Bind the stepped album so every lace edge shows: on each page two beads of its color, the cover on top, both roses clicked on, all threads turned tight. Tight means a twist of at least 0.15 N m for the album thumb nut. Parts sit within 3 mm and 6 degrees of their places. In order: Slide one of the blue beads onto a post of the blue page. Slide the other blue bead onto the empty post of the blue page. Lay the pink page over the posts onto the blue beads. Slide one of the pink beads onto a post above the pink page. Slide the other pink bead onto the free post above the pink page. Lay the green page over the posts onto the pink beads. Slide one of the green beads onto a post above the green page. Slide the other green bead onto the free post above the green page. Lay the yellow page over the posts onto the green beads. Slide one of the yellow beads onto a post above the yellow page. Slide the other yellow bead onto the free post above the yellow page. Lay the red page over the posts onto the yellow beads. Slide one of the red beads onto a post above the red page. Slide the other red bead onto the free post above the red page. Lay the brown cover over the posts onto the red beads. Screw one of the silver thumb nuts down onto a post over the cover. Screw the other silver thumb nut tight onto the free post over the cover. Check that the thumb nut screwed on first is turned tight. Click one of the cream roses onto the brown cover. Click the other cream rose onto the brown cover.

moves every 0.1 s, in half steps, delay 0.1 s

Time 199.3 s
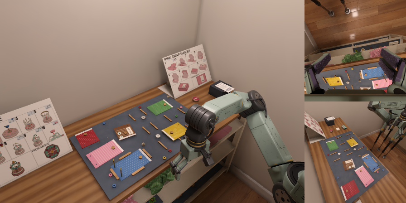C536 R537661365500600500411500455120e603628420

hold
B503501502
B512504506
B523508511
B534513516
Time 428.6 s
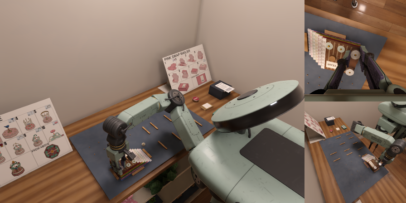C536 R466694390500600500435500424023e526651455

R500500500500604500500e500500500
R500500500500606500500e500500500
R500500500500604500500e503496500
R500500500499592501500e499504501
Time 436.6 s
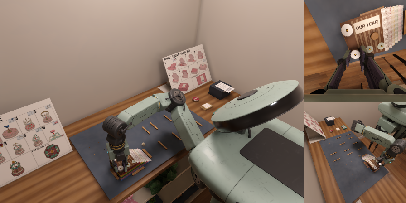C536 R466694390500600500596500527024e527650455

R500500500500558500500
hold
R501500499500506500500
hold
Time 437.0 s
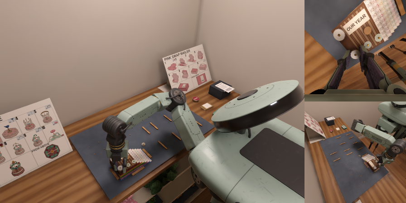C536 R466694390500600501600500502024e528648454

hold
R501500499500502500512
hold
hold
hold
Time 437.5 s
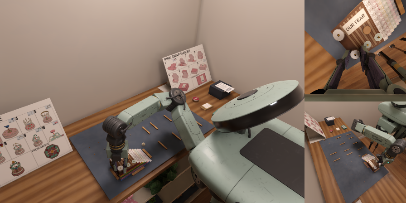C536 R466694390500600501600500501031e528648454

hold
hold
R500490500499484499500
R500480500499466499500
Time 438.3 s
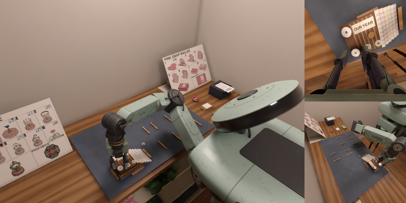C536 R465689391500600500595500531036e526650454

R472496534500460500500
R468500538500462500500
R469504534500462500500
R473508530501460501500e496510502
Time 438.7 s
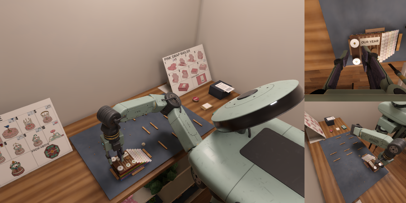C536 R458688399500600500580500560036e522657456

R483514519501462501500e506496500
R492516512501462501500e503502503
R499518504500462500500
R500518500500462500500
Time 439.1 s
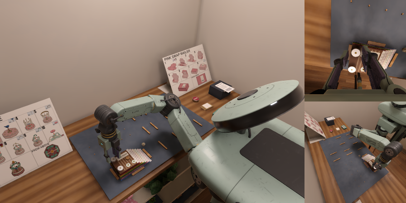C536 R456691402500600500562500579036e522657456

R500514500500462500500e507496501
R500508500500464500500e510484498
R501504499500478500500
hold
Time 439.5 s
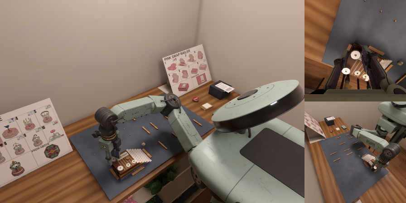C536 R456694402500600500538500592036e523658457

R500500500
R500498500500500500464
hold
hold
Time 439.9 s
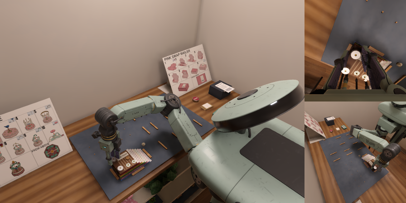C536 R456694402500600500537500593032e523658457

hold
hold
hold
hold
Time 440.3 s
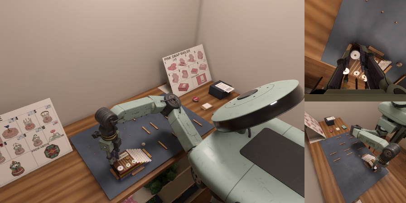C536 R456694402500600500537500593024e523658457

hold
R500500500500508500500
R500500500500518500500
R500500500500524500500
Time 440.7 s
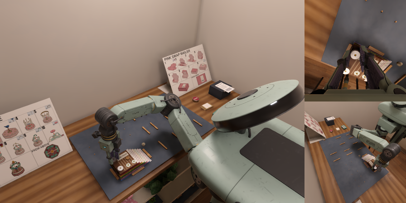C536 R456694402500600500540500592024e523658457

R500500500500492500500
hold
hold
hold
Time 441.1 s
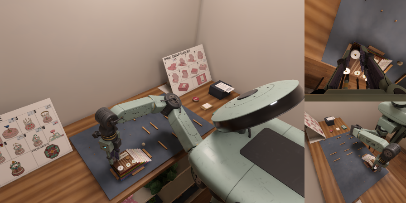C536 R456694402500600500539500592024e523658457

hold
R499500501500516500500
R499500501500532500500
R499500499500526500500
R499500499
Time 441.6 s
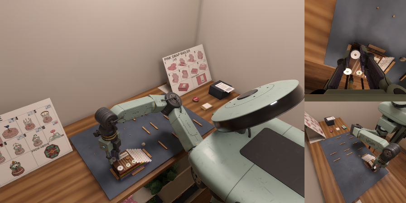C536 R456694402500600500551500586024e524656457

hold
hold
R499500499499502501510
hold
hold
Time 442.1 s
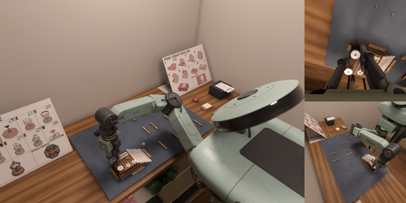C536 R456694402500600500553500585027e524656456

hold
hold
hold
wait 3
R500486500
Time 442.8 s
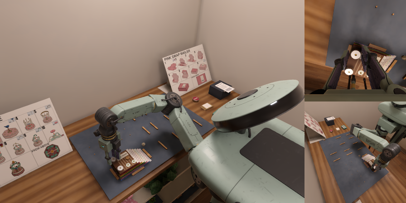C536 R456694402500600499553501585034e524656456

R504474504500500500496
R522474523500502500500
R542482543500504500500
R560500562500506500500e571518535
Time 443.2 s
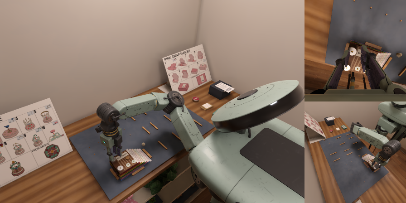C536 R459689405500600500554501584030e527654457

R568516570500506500500e583532540
R573526577500506500500e595530535
R573526577501508499500e610506522
R573526577501508499500e612506513
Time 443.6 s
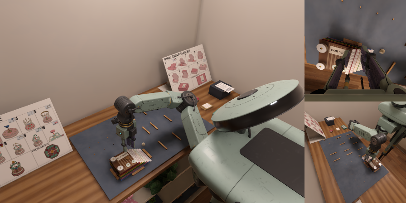C536 R474693421499600500558501582030e545659465

R567524572501506499500e605502504
R558524561e593496496
R545516546500504500500e568498494
R522508523
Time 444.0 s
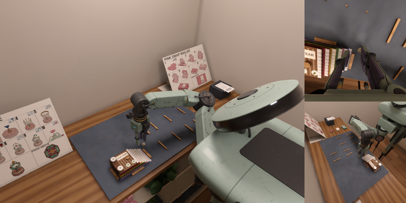C536 R488698435499600500561500579030e568660466

R508504510
hold
hold
R500516500500500497500
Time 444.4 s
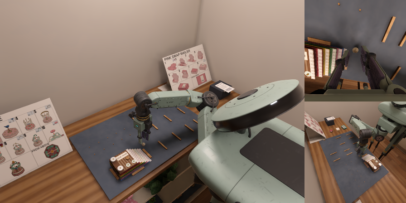C536 R490699437499600500562501579030e573660466

R503532500
R501532499
R501524499
R500516500
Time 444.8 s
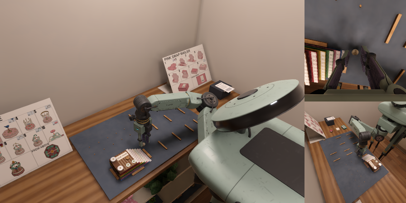C536 R490705437500600500562500579030e573663467

hold
R500502500
R500502500500500500484
hold
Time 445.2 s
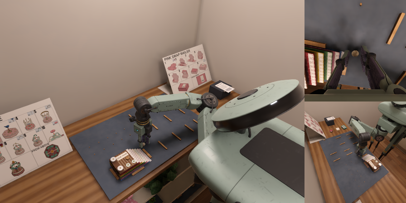C536 R490706437500600500562500579029e573663467

R500500500
hold
hold
hold
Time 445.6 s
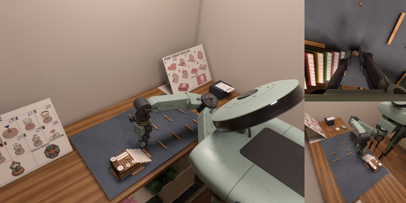C536 R490706437500600500562500579018e573663467

R500500500500500500494
hold
hold
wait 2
R500484500
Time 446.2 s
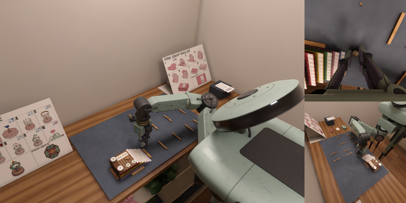C536 R490706437500600500562500579017e573663467

R500468497500498500500
R493458480500488500500
R487458461500476500500
R482464451500468500500
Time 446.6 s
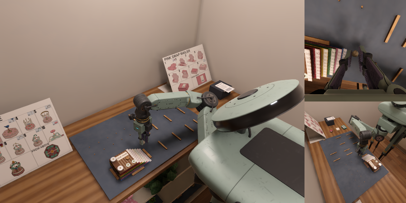C536 R489700435500600500559500581017e572661466

R482468448500464500500
R483472447500464500500
R483476450500466500500
R482478448500466500500
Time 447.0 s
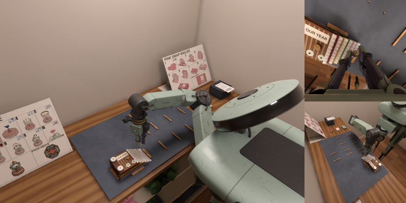C536 R486693424500600500536500593017e562657465

R482480448499466499500
R482482446500464500500
R482486446500464500500
R482490440500464500500e441500490
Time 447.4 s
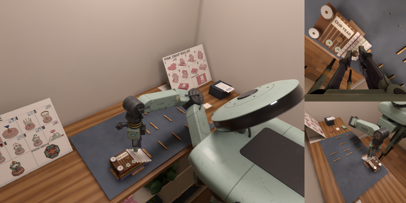C536 R481688412500600501507499600017e548654463

R480492439497466500500
R482496443499470501500
R483496450500476500500
R489500471500486500500
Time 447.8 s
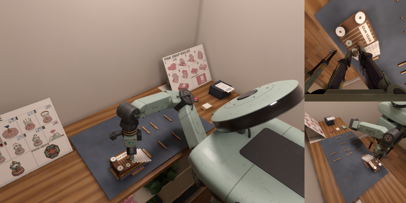C536 R478686400500600500485500599017e538653461

R495500490
hold
hold
hold
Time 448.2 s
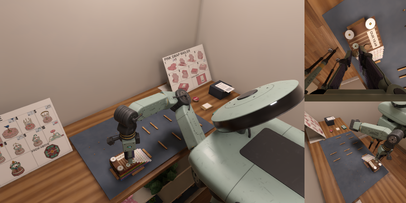C536 R477686396500600500479500598017e535653459

hold
R489514498
R479526497
R483526498
R496516499
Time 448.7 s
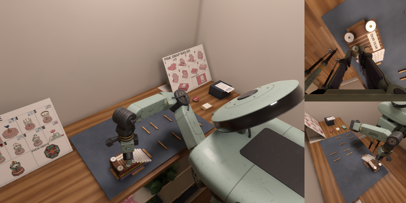C536 R474689396500600500479500598017e533654459

R500510500
R500510500
R500510500
R500508500
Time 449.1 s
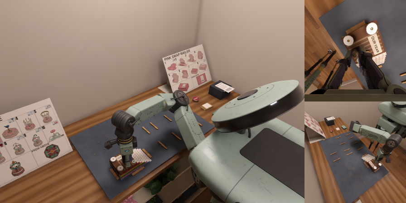C536 R474692396500600500479500598017e533655460

R500512500
R500512500
hold
hold
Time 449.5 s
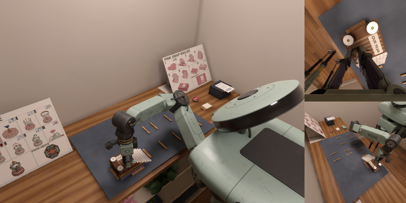C536 R474693396500600500479500598017e533655460

R499506499
R499500499500500500510
R499500499500500500507
hold
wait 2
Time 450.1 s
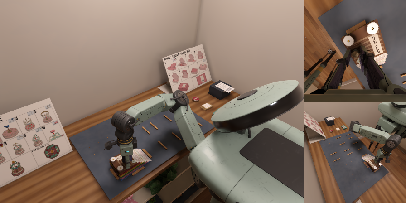C536 R474693396500600500479500598024e533655460

hold
hold
hold
R501500501
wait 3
R500486500
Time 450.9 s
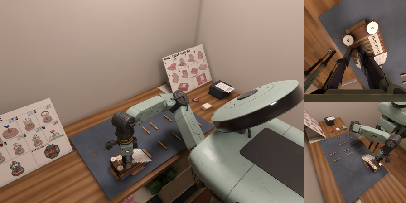C536 R474693396500600500479500598024e533655460

R503472506500498500505
R511470529500496500500
R520476559500492500500
R529488584500488500500e568518527
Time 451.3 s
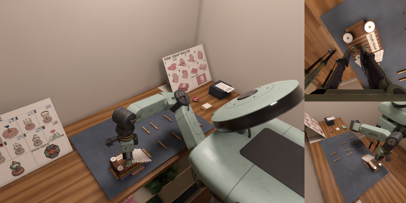C536 R476687400500600500477500597030e538655461

R534498593500488500500e587508523
R537502599500486500500e600500515
R537504596501484499500e591504510
R537506599501484499500e589502503
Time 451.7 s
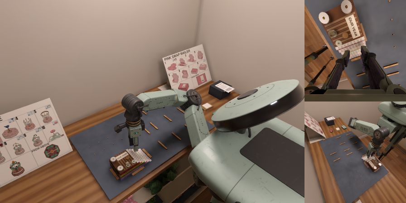C536 R482687418499600500469500595029e553657465

R536508597501484499500e586494495
R536508597501484499500e579498493
R536508597500484500500e570500491
R537510599500484500500e563502490
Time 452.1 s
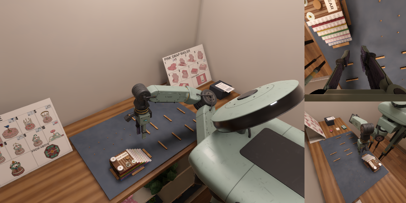C536 R490688439500600500457500590029e571657465

R537508596503482500500e549510493
R536508597503482500500e546500488
R536510597501482499500e539502490
R534508596501482499500e531498490
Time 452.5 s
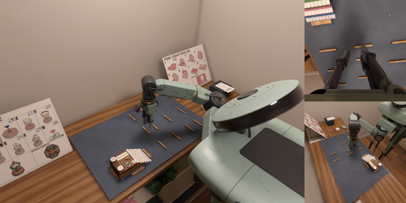C536 R498690461500600499446500584029e583658463

R534510599501482501500e526494489
R536508597501482501500e518502495
R537508596503482500500
R536510597501482499500
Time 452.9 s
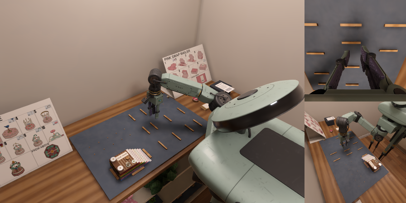C536 R506692482500600499435500576029e589658461

R534510596501482499500e496500502
R533508595503482500500e494490497
R534506596503482500500e490500502
R534508599501484501500e479508511
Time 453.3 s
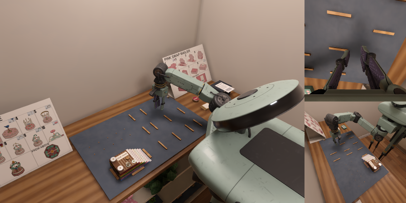C536 R514694503500600499425501567029e589660462

R534510596501484501500
R534510596503484500500
R533510598501484499500
R531508596501486499500
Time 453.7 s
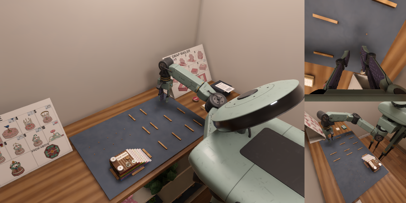C536 R522696525500600499418500557029e583662464

R531508593503488500500
R524508578503490500500
R516506560503492500500
R506502532504494498500
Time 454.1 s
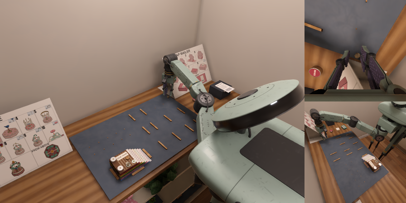C536 R529698544500600499413500549029e567663467

hold
hold
hold
hold
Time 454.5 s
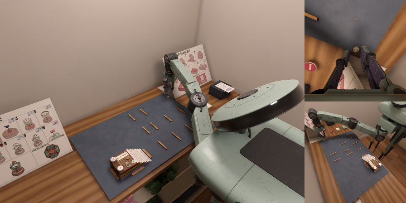C536 R530698548500600500412500547029e561663468

hold
hold
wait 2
R499518501
R499534501
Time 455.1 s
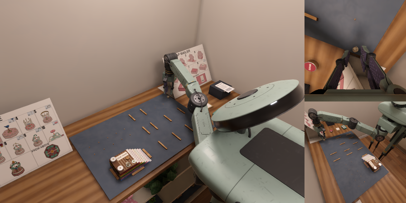C536 R530698549500600501412500547029e562664468

R500536500
R500526500499500501500
R500516500
R500508500
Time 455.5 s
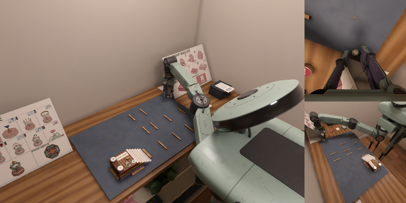C536 R530705549500600500412500547029e565667469

hold
R500502500
R500502500500500500485
hold
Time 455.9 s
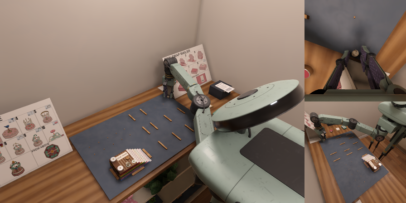C536 R530706549500600500412500547029e565667469

hold
hold
R500500500500500500492
hold
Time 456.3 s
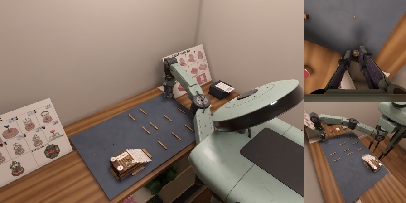C536 R530706549500600500412500547018e566667469

hold
hold
R500484500
R497468494
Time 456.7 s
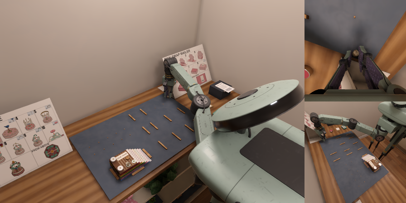C536 R530706549500600500412500547017e566667469

R489464468500506500500
R482470440500512500500
R475476418500518500500
R470480402499520501500
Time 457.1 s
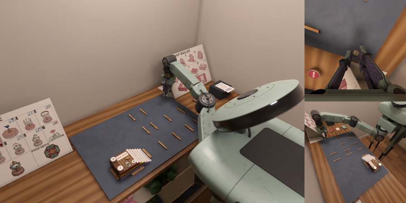C536 R526698538500600501416500554017e576663466

R467482394497522500500
R467484394497524500500
R467486397497524500500
R467486400497524500500
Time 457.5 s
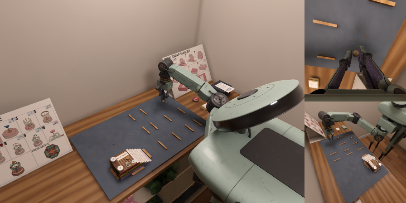C536 R519695515500600501426499567017e588660462

R465484398497524500500
R467484400499524501500
R467486397499526501500
R467486397497526500500
